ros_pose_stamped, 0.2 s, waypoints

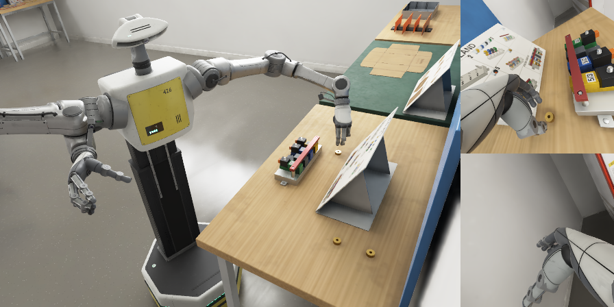R 528 -323 428, 85 42 -31, 48 -86 17, 104, tips 9 -10 133, 25 112 135, 7 113 135, -11 113 131. L 447 650 75, 1 0 -100, -76 64 -1, 40, tips 14 -23 134, 26 -79 136, 7 -79 136, -11 -43 71. Base. Camera 1237 -404 935, -70 43 -57, 59 80 -11
right_pose: {position: {x: 0.5285, y: -0.3228, z: 0.4277}, orientation: {x: -0.767, y: -0.254, z: -0.583, w: 0.080}}
right_gripper: {position: 0.1037}
right_thumb: {thumb_x: 0.0088, thumb_y: -0.0100, thumb_z: 0.1331}
right_index: {index_x: 0.0249, index_y: 0.1122, index_z: 0.1349}
right_middle: {middle_x: 0.0065, middle_y: 0.1127, middle_z: 0.1353}
right_ring: {ring_x: -0.0114, ring_y: 0.1131, ring_z: 0.1313}
left_pose: {position: {x: 0.4472, y: 0.6504, z: 0.0754}, orientation: {x: -0.422, y: 0.907, z: -0.003, w: 0.003}}
left_gripper: {position: 0.0401}
left_thumb: {thumb_x: 0.0140, thumb_y: -0.0226, thumb_z: 0.1341}
left_index: {index_x: 0.0256, index_y: -0.0788, index_z: 0.1357}
left_middle: {middle_x: 0.0071, middle_y: -0.0790, middle_z: 0.1356}
left_ring: {ring_x: -0.0110, ring_y: -0.0432, ring_z: 0.0709}
base: {forward: 0.0000, left: 0.0000, turn_left: 0.000}

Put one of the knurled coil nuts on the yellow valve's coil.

right_pose: {position: {x: 0.5288, y: -0.3225, z: 0.4276}, orientation: {x: -0.767, y: -0.254, z: -0.583, w: 0.079}}
right_thumb: {thumb_x: 0.0088, thumb_y: -0.0099, thumb_z: 0.1331}
left_pose: {position: {x: 0.4498, y: 0.6500, z: 0.0759}, orientation: {x: -0.422, y: 0.907, z: -0.002, w: 0.002}}
left_thumb: {thumb_x: 0.0144, thumb_y: -0.0225, thumb_z: 0.1341}
left_ring: {ring_x: -0.0110, ring_y: -0.0431, ring_z: 0.0710}
